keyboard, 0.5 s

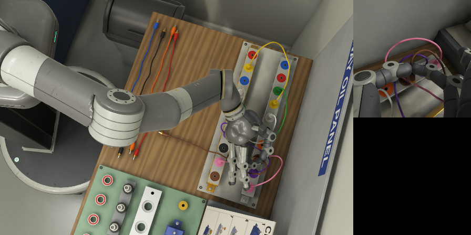R 255 1332 176, 48 55 -68, -75 -14 -65, 0, tips 0 -12 158, 30 94 177, 0 8 162, -30 102 174. Base. Camera 1408, 0 97 23, 100 0 0

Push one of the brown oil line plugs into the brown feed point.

> d2 f9 w4 k6 q7 j6 thumb 0 2 -1 middle 0 -3 -1
